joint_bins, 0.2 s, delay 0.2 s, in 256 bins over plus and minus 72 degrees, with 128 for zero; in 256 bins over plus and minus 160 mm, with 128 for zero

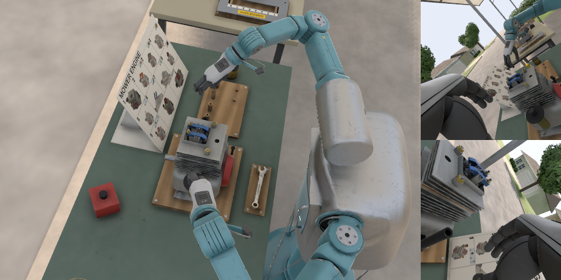R joints 128 75 -96 122 88 -57 -1, 522 -275 1008, 29 -11 -95, 67 73 12, 37, tips 15 21 124, 21 73 126, 4 74 125. L joints 106 65 -53 105 123 -73 -20, 479 211 1128, 13 -32 -94, -35 87 -34, 82, tips 15 2 125, 21 -96 126, 4 -96 125. Torso joints 187. Base. Camera 459 779 2169, 1 -59 -81, -99 -14 9

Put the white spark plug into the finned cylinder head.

122 138 127 127 119 129 137 84 128 130 128 128 128 128 128 126 128 128 128 128 128 128 128 128 219 128 128 128 128 128 128 128 128 128 128 128 128 128
